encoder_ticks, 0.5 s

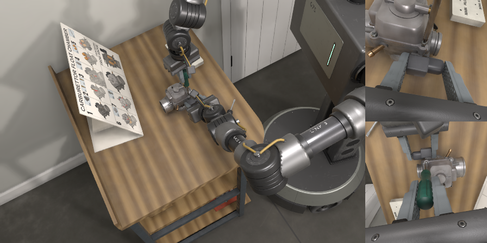R joints 125 7 -129 96 -52 31 -113, 537 -101 977, 0 1 -100, 93 36 0, 18. L joints 85 17 -118 100 -6 -10 -94, 523 -86 834, 20 -79 -58, -97 -24 0, 50. Torso joints 671. Base. Camera 623 654 1989, -3 -50 -86, -96 26 -12
3472,2124,577,3146,1460,2402,762,18,3020,2238,700,3182,1984,1937,977,50,671,0,0,2048

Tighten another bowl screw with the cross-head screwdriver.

3453,2133,608,3143,1422,2386,950,8,3020,2237,700,3182,1985,1936,975,41,671,0,0,2048
